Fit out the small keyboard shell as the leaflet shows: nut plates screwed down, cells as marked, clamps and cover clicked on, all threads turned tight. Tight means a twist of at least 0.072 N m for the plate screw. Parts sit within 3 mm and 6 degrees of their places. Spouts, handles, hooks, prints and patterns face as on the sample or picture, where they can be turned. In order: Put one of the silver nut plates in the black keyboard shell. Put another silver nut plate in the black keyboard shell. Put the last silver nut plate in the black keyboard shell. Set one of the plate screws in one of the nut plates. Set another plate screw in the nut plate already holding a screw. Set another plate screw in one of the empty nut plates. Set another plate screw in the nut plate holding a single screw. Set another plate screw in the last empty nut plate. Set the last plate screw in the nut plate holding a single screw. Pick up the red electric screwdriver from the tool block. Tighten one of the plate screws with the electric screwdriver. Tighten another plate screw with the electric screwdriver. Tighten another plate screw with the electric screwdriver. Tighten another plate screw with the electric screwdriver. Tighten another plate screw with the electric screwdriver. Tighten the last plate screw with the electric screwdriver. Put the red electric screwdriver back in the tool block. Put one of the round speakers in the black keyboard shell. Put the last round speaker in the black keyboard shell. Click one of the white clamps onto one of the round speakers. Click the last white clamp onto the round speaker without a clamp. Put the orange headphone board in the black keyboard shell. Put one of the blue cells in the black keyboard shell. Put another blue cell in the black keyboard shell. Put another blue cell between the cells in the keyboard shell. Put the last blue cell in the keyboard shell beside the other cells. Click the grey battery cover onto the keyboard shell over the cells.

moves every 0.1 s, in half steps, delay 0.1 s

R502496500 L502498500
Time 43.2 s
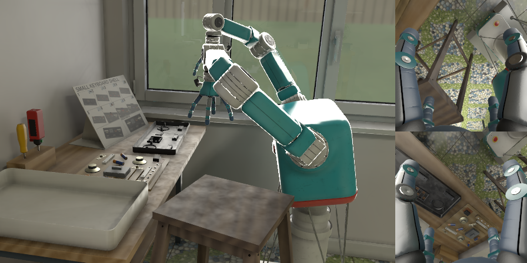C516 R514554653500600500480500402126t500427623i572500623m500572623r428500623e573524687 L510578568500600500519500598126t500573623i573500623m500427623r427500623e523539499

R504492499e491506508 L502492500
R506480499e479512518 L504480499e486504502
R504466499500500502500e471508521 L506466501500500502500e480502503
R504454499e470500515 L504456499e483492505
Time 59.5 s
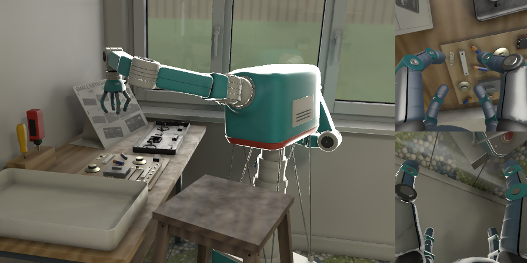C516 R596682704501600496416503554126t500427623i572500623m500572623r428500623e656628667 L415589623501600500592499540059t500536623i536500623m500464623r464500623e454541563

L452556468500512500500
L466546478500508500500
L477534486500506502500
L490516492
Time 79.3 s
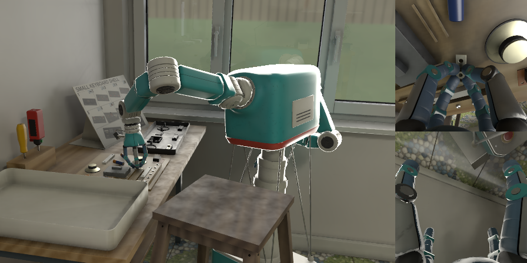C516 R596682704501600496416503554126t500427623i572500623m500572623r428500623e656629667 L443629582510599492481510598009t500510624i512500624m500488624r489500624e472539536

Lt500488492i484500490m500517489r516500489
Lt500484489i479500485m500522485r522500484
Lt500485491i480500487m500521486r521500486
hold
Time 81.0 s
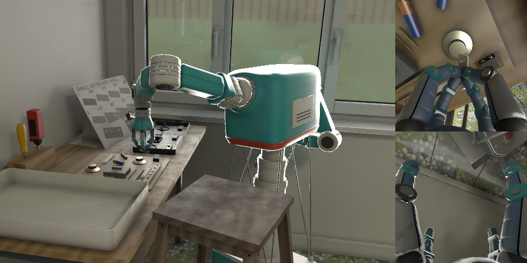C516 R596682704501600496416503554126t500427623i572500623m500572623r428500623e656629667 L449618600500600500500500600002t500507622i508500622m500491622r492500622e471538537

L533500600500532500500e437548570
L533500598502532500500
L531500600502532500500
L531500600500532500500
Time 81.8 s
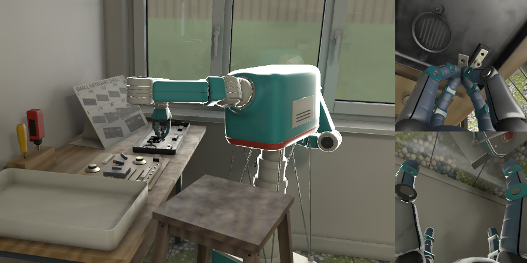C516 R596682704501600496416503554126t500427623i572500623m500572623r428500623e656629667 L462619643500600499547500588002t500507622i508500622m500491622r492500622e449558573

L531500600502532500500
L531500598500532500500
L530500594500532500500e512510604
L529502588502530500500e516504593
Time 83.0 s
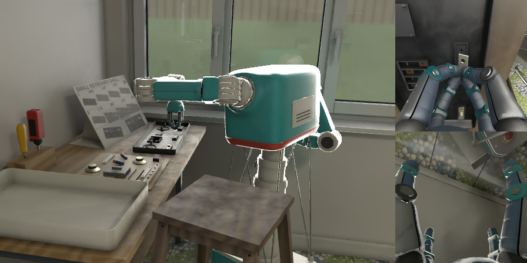C516 R596682704501600496416503554126t500427623i572500623m500572623r428500623e656629667 L474620681500600500579500561002t500507622i508500622m500491622r492500622e451564613

L502510500496498513500
L502516500495498517500
L502520500495496519500
L502522500496496515500
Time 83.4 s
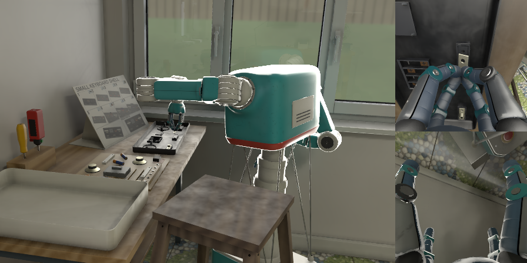C516 R596682704501600496416503554126t500427623i572500623m500572623r428500623e656629667 L474623681490599497578509562002t500507622i508500622m500491622r492500622e453564617

L502522500
L502518500498500502500
L500512500
L500506500
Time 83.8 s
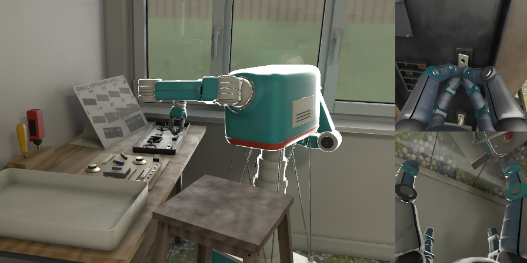C516 R596682704501600496416503554126t500427623i572500623m500572623r428500623e656629667 L474627681485599496576514563002t500507622i508500622m500491622r492500622e453566619

hold
hold
L500502498501500496500
L500498498503500493500
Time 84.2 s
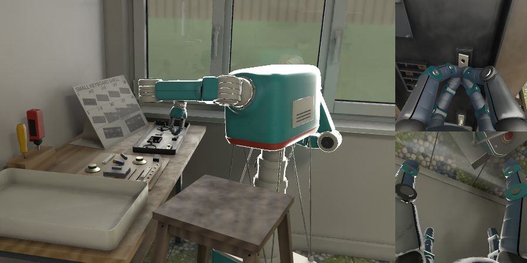C516 R596682704501600496416503554126t500427623i572500623m500572623r428500623e656629667 L474627681485599496576515563002t500507622i508500622m500491622r492500622e453566619

L500492500503500491500
L500488500502500489500m499517489r520500487
L500486500503500491500m499518489
L500488498503500491500m499518489
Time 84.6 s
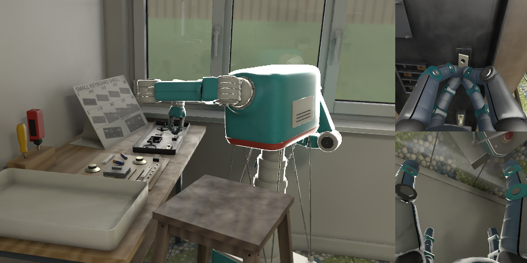C516 R596682704501600496416503554126t500427623i572500623m500572623r428500623e656629667 L474626681491600497577508563002t500507622i508500622m500491622r492500622e453566617

L500486498503500491500m499518489
L500486498503500491500m499518488
L500488500503500491500i482500488m500519487r519500487
L500490500503500491500
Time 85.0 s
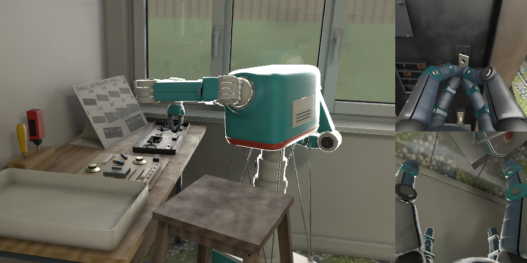C516 R596682704501600496416503554126t500427623i572500623m500572623r428500623e656629667 L474624681498600499578502563002t500506622i508500622m500491622r492500622e452566614

L500492500
hold
hold
hold
L500512500
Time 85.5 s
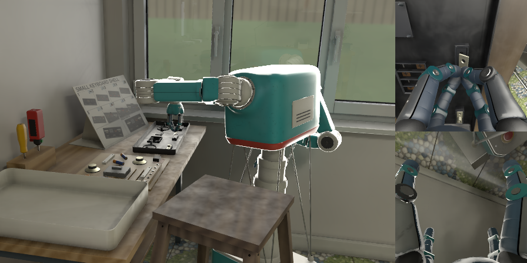C516 R596682704501600496416503554126t500427623i572500623m500572623r428500623e656629667 L474623681500600500577500563002t500506622i508500622m500491622r492500622e451566613

L498524502
L498524500
L500516500
L502508500
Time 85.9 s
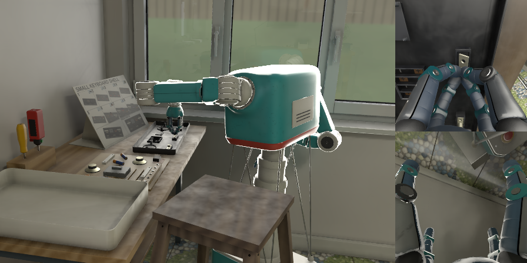C516 R596682704501600496416503554126t500427623i572500623m500572623r428500623e656629667 L474627682500600500578500563002t500507622i508500622m500491622r492500622e452568614

hold
hold
L502494498
L502484498
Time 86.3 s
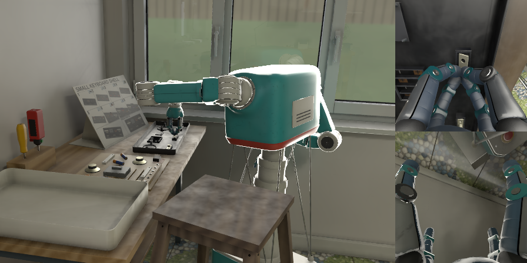C516 R596682704501600496416503554126t500427623i572500623m500572623r428500623e656629667 L474627682500600500577500563002t500507622i508500622m500491622r492500622e452568614

L502476500
L502474500
L500482500
hold
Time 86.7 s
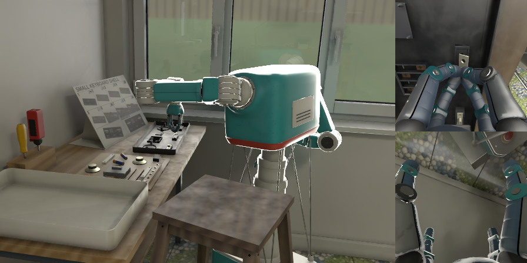C516 R596682704501600496416503554126t500427623i572500623m500572623r428500623e656629667 L474623682500600500578500563002t500507622i508500622m500491622r492500622e451566613

L500496500
hold
L500498500498498500500
L500500500494498503500
L502504500490500504500
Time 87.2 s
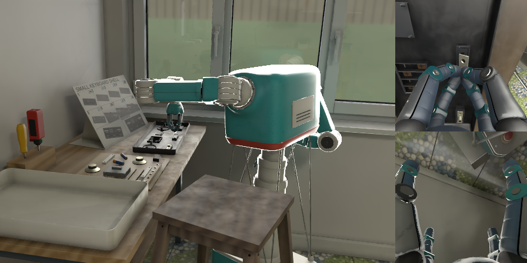C516 R596682704501600496416503554126t500427623i572500623m500572623r428500623e656629667 L474623682500600499577501564002t500507622i508500622m500491622r492500622e451566614

L502506500487500504500
L500508498486500502500
L500512500490500502500
L500518500
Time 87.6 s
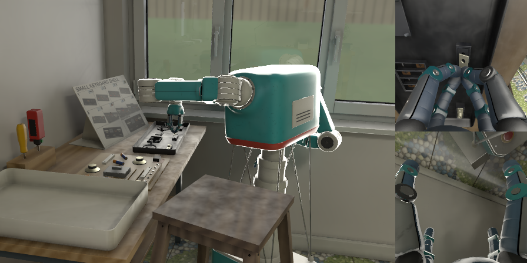C516 R596682704501600496416503554126t500427623i572500623m500572623r428500623e656629667 L474625681498599490577508563002t500507622i508500622m500491622r492500622e453566618

L500516500
L502512500
hold
hold
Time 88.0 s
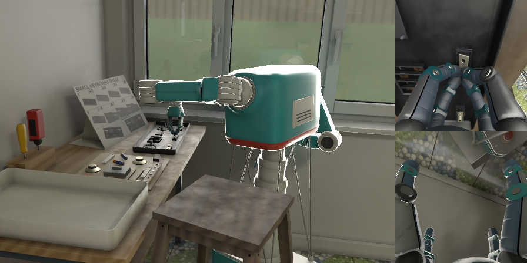C516 R596682704501600496416503554126t500427623i572500623m500572623r428500623e656629667 L474627681497599489577509563002t500507622i508500622m500491622r492500622e454567619

L500504500
L500500500
hold
L498500502
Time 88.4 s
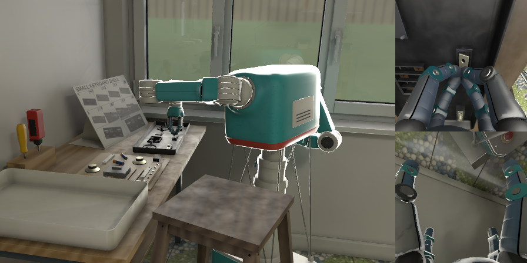C516 R596682704501600496416503554126t500427623i572500623m500572623r428500623e656629667 L474627682497599489577509563002t500507622i508500622m500491622r492500622e454567619

hold
L500500500
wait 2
Lt500490493i485500490m500516489r516500489
Lt500500498i496500496m500505495r505500496
Lt500511501i509500500m500492500r491500500
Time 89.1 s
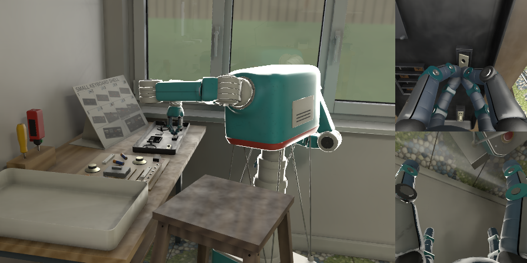C516 R596682704501600496416503554126t500427623i572500623m500572623r428500623e656629667 L474627682497599489577509563003t500507622i508500621m500491622r492500622e454567620

Lt500515501i514500501m500487501r486500501
Lt500514502i515500503m500485502r485500502
Lt500507501i509500502m500491502r491500502
Li503500501m500497501r497500501
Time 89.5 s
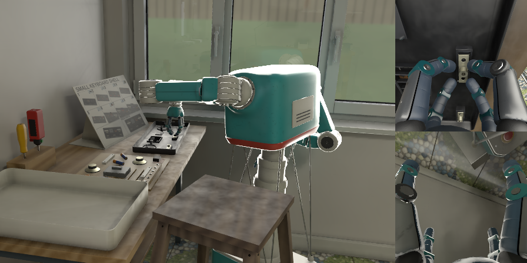C516 R596682704501600496416503554126t500427623i572500623m500572623r428500623e656629667 L474628682498599489577509563031t500522623i522500623m500478623r478500623e454567619

Lt500499500
Lt500499500
hold
hold
L500496500
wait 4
L502498498502500500500t500498499i497500499m500504499r503500499
L502498498504500499500t500493497i490500496m500510496r510500496
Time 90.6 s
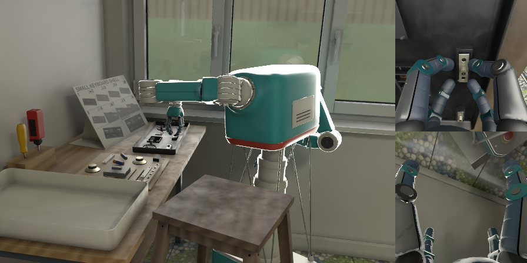C516 R596682704501600496416503554126t500427623i572500623m500572623r428500623e656629667 L474627682498599489577509563030t500521623i522500623m500478623r478500623e454567619

L502498498504500499500t500498499i497500499m500504499r503500499
L502498498504500499500t500494498i491500496m500509496r509500496
L502498498504500499500t500501501i500500501m500500501r500500501
L502498498504500499500t500495498i493500497m500507497r507500497
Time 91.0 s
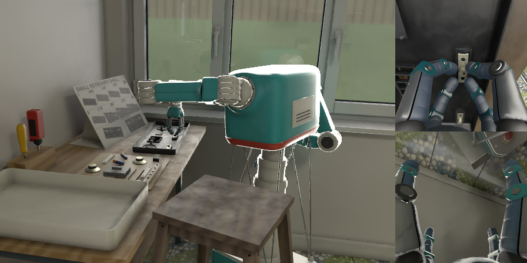C516 R596682704501600496416503554126t500427623i572500623m500572623r428500623e656629667 L474627681498600493577506564016t500516621i514500620m500487620r486500620e453567617

L502498500504500499500t500502501i502500501m500498501r498500501
L502498500506500499500t500503502i505500503m500494503r495500503
L502498498m500493503
L502498498504500499500i504500502r496500502
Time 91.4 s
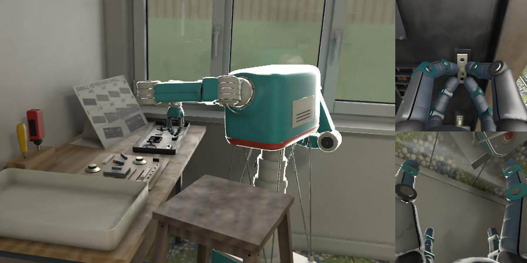C516 R596682704501600496416503554126t500427623i572500623m500572623r428500623e656629667 L474628681499600496577504564022t500518623i517500623m500483623r483500623e452568616

L502498498504500499500
L502500498504500499500
L500502498504500499500
L500502500504500499500
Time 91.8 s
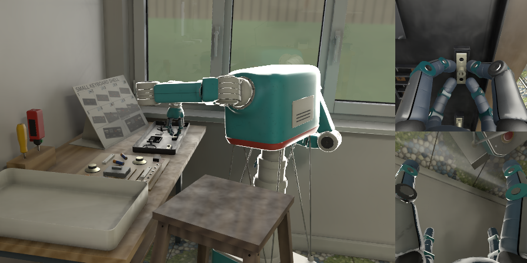C516 R596682704501600496416503554126t500427623i572500623m500572623r428500623e656629667 L474628681499600499577502564024t500519623i518500623m500482623r482500623e452568614

L502502500
hold
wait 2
Lt500495500i495500500m500505500r505500500
hold
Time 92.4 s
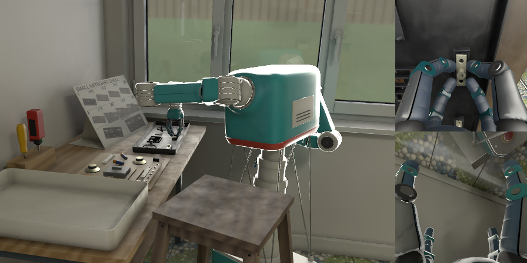C516 R596682704501600496416503554126t500427623i572500623m500572623r428500623e656629667 L474629681499600500577500564024t500519623i518500623m500482623r481500623e452569614

Lt500495500i495500500m500505500r505500500
Lt500495500i495500500m500505500r506500500
Lt500495500i495500500m500501500r501500500
Lt500495500i494500500m500500499
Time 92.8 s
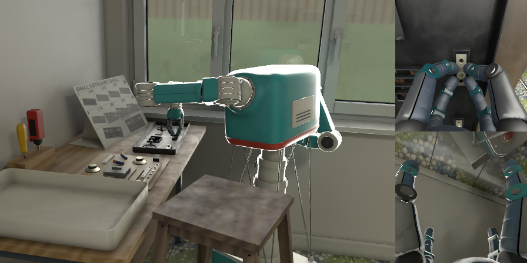C516 R596682704501600496416503554126t500427623i572500623m500572623r428500623e656629667 L474628681499600500577501564014t500513623i513500623m500485624r485500624e452569614

Lt500500499i496500500
Lt500495497i492500496m500510496r511500496
Lt500490494i487500491m500517492r518500491
Lt500487493i482500488m500521489r522500488
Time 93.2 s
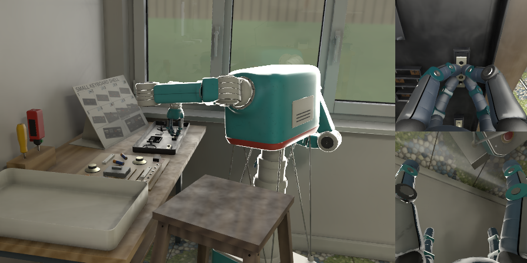C516 R596682704501600496416503554126t500427623i572500623m500572623r428500623e656629667 L474629681499600500577501564010t500509623i509500624m500487623r487500624e452569614

Lt500491495i486500491m500516492r517500491
Li487500492
Lm500516491
hold
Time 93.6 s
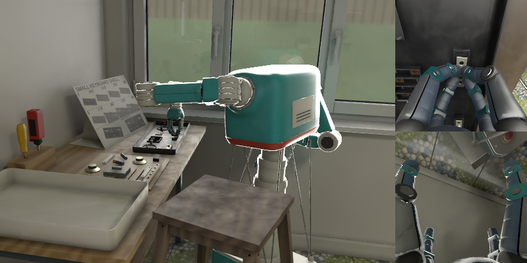C516 R596682704501600496416503554126t500427623i572500623m500572623r428500623e656629667 L474629681499600500577501564007t500508622i508500622m500488623r488500623e452569614

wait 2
L500496500500498500500
L500496502500496500500
L500498502500496500500
L500500502
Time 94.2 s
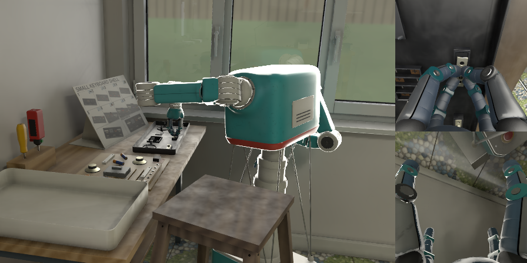C516 R596682704501600496416503554126t500427623i572500623m500572623r428500623e656629667 L474628682500600500576501565007t500508622i508500622m500488623r488500624e452568614

hold
L500500500
hold
Li488500493m501517491
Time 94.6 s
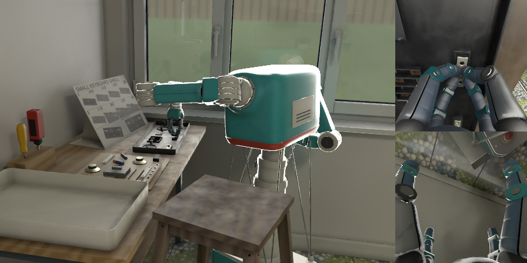C516 R596682704501600496416503554126t500427623i572500623m500572623r428500623e656629667 L474629682500600500575501566007t500508622i508500622m500488623r488500623e452569614

Lt500491495i486500492m501519489r519500489
Lt500492496i489500494m501516492r515500492
Lt500497499i496500498m500505498r505500498
Lt500501500i501500500m500499500r499500500
Lt500502500i502500500m500498500r498500500
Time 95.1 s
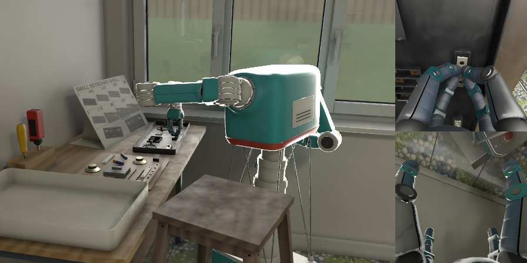C516 R596682704501600496416503554126t500427623i572500623m500572623r428500623e656629667 L474629682500600500575501566008t500508623i509500623m500487623r488500624e452569614

Lt500503500i503500500m500497500r497500500
Lt500504500i504500500m500496500r496500500
Lt500510500i510500500m500489500r491500499
Lt500510500i510500500m500488500r493500499
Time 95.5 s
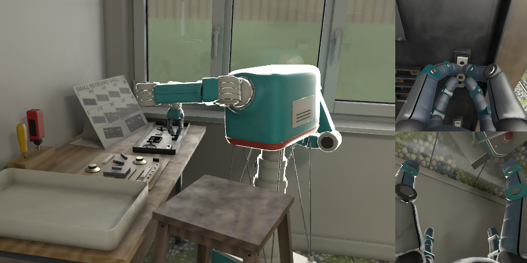C516 R596682704501600496416503554126t500427623i572500623m500572623r428500623e656629667 L474629682500600500575501566018t500514623i514500623m500483623r483500623e452569614

Lm500489500r495500500
Lm500498500
Lm500503500
hold
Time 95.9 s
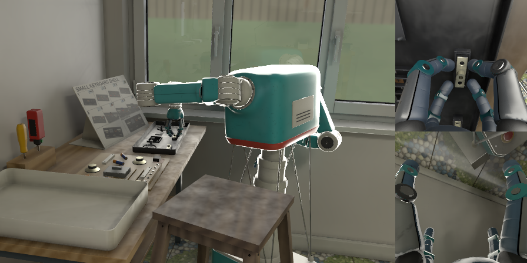C516 R596682704501600496416503554126t500427623i572500623m500572623r428500623e656629667 L474629682500600500575501566033t500521623i521500623m500475623r478500623e452569614

hold
hold
L502496500
hold
L500496500
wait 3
L502496498t500496500i495500500m500504500r505500500
L502494498
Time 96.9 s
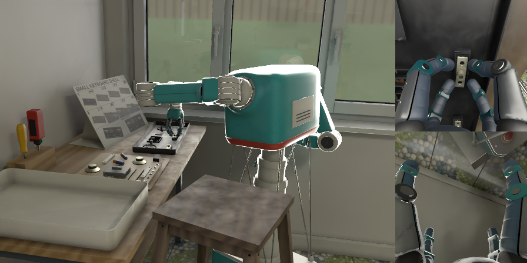C516 R596682704501600496416503554126t500427623i572500623m500572623r428500623e656629667 L474629682500600500576501566030t500521623i521500623m500478623r478500623e452569614

Lt500496500i495500500m500504500r506500499
Lt500496500i496500500m500505500
Lt500497499i495500498m500505498r506500498
L502498502t500498500i498500500m500503500r501500500
